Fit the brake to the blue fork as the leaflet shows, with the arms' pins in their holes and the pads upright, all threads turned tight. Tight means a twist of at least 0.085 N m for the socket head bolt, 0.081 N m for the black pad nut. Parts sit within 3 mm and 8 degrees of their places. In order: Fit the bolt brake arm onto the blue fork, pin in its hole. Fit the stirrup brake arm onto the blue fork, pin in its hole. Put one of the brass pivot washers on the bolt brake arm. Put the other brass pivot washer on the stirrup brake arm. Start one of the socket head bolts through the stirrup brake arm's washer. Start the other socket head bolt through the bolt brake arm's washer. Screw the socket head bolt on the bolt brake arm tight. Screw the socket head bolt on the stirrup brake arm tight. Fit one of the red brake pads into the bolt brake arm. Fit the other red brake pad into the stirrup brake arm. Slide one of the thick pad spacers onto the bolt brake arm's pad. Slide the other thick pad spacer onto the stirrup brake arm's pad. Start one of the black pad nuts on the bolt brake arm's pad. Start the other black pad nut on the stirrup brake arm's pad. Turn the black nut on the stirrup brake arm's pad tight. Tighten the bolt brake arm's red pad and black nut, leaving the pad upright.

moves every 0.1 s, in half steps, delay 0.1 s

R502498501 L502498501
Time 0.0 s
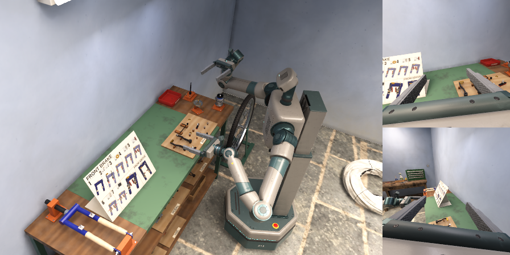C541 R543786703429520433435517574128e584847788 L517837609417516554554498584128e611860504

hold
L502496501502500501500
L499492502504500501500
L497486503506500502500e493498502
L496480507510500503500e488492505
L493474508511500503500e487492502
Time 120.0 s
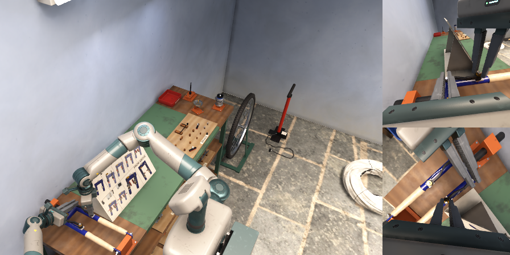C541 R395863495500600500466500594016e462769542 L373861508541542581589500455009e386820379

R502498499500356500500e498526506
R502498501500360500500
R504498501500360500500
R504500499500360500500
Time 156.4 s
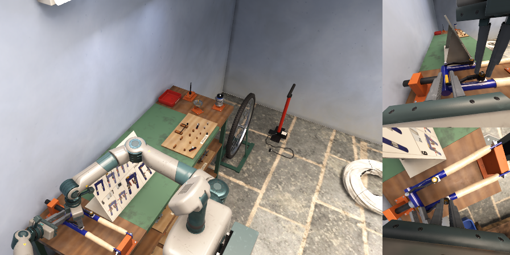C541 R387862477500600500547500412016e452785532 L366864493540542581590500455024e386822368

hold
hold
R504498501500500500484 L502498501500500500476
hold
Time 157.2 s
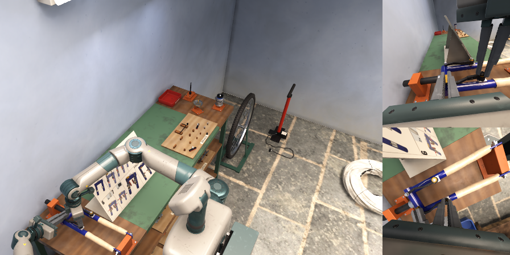C541 R387862477500600500547500412009e452785532 L366864493540542581590500456008e386822368

R502498501500590500500 L504494501
R502498501500624500500 L506490502
R502498501500636500500 L506490502
R504498501500640500500e499490496
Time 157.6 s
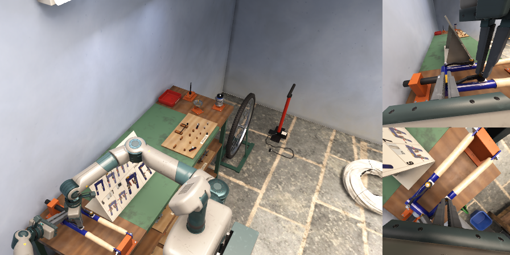C541 R387862477500600500507500400009e452785532 L366864493540542581590500456008e386822368

R503498503500640500500 L504494501
R503498503499640502500 L504496501
R503498503499640502500
R503498503499640502500e499488496
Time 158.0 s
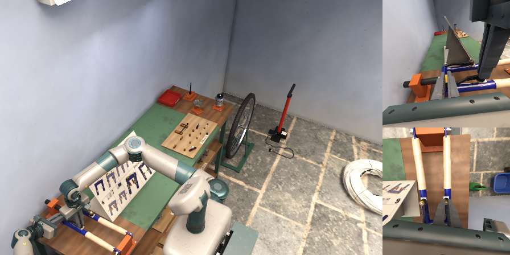C541 R387863477500600500431500428009e452782531 L366863493540542581590500455008e386821368

R503498503498640499500
R503498503498640499500
R505498504500640500500
R505498504500640500500e497484491
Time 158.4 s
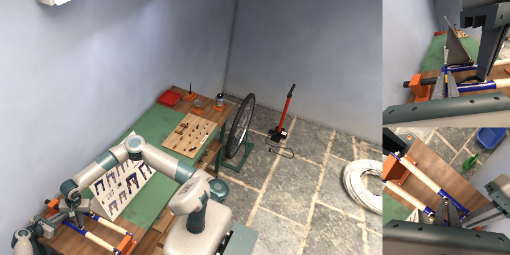C541 R386863477500600499400500503009e452780531 L366863493540542581589500455008e386821369

R505498504500640500500
R505498504500640500500
R505498504501640498500
R507498504499640498500
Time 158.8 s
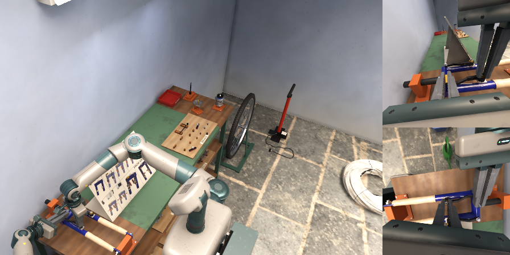C541 R386863477499600500435500576009e452777530 L366863493541542581589500455008e386821369

R508498502499640498500e497484489
R508498502500638500500e498478487
R508498502501638498500e497474482
R508498502501638498500e497476482
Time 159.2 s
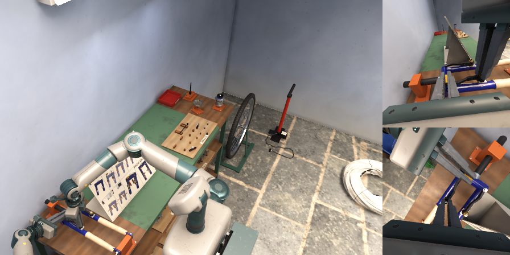C541 R386863477499600499513501599009e452773529 L366863493541542581589500455008e386821369

R506498502501640498500e495482482
R506498502501640498500
R506498500501640498500
R506498500500640500500
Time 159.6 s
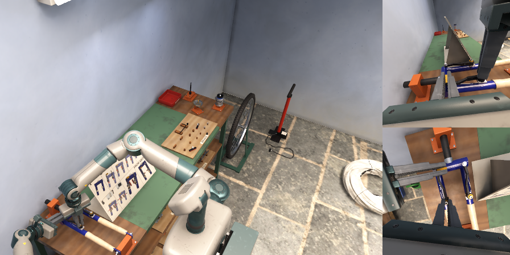C541 R386863477499600500582501558009e452769526 L366863493541542581589500455008e386821369

R506498500500640500500
R506498500498640499500e497472476
R504498499498632499500
R504498499498594499500
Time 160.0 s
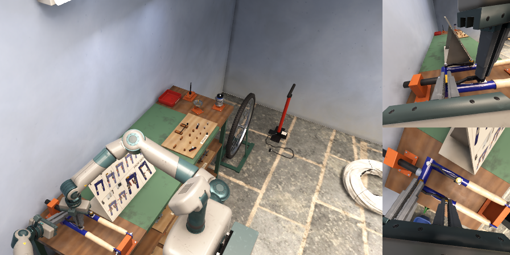C541 R386863477499600500598501478009e452764524 L366863494541542581589500455008e386821369

hold
R504498501
hold
hold
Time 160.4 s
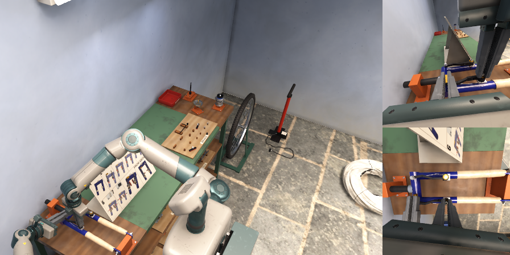C541 R387863477499600500580500441009e452760521 L366863493541542581589500455008e386821369

hold
hold
L504496501
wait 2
R504498501500500500510
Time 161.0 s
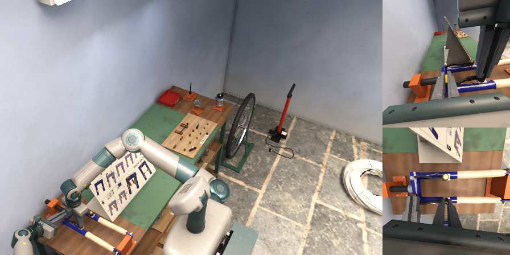C541 R387863477499600500581500441009e452760521 L366863493541542581589500455008e386821369

R504498501500500500507
hold
hold
R502498501500476500500
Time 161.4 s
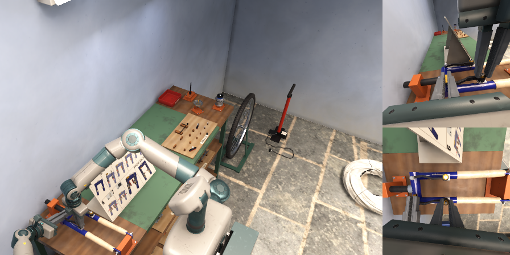C541 R387863477499600500581500441016e452760521 L366863494541542581589500455008e386821369

R502498499500430500500
R504498499500388500500
R504498499500366500500
R504498501502360501500
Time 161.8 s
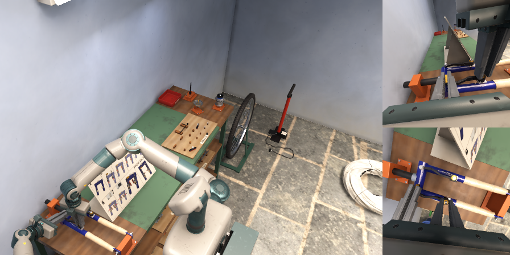C541 R387863477500600500598500480016e452763523 L366863494541542581589500455008e386821369

R503498503502358501500
R502498501501358502500
R502498501500358500500
R504498501500358500500
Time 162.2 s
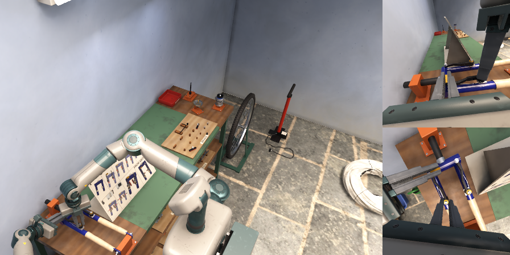C541 R387863477500600500580500560016e452769526 L366863494540542581589500455008e386821369

R504498501500358500500
R504500501499360502500e498526508
R502498501499360502500 Le500496508
R504498501500358500500
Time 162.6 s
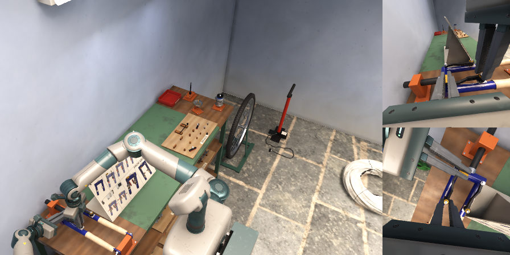C541 R387863477500600500509500600016e452773528 L366863494541542581589500455008e386821369

R502498501500358500500
R504498501500358500500
R502498501500358500500
R504498501500358500500
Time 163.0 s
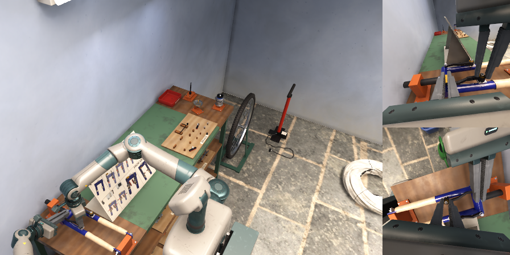C541 R387863477500600500431500572016e452777530 L366863493541542581589500455008e386820369

R504498501501358502500
R504500501499358502500e498516501 L504496499
R504498501500358500500
R502498501500358500500
